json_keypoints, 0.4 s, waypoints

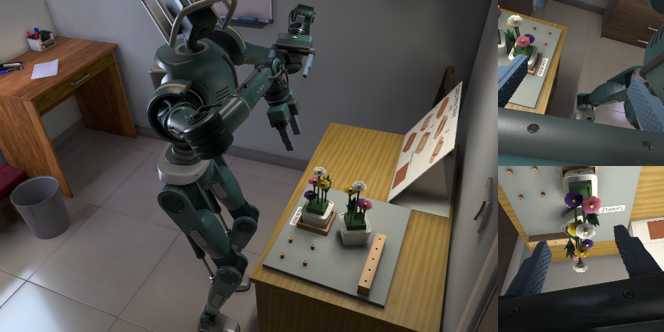R 357 -183 328, 31 -4 -95, 11 99 0, 70. L 306 66 408, -16 -83 -54, -98 18 2, 110. Base. Camera 480 -1176 1026, -20 76 -62, 98 20 -6
{"right": {"points": [319.8, -178.5, 442.3, 351.5, -227.8, 328.3, 361.7, -138.4, 328.0]}, "left": {"points": [324.7, 165.4, 472.7, 241.7, 77.5, 409.2, 369.6, 54.4, 407.2]}, "base": [0.0, 0.0, 0.000]}

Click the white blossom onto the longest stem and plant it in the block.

{"right": {"points": [318.1, -178.1, 441.4, 349.4, -227.3, 327.3, 359.6, -137.8, 327.0]}, "left": {"points": [324.8, 165.3, 472.7, 241.9, 77.5, 409.2, 369.8, 54.3, 407.2]}}
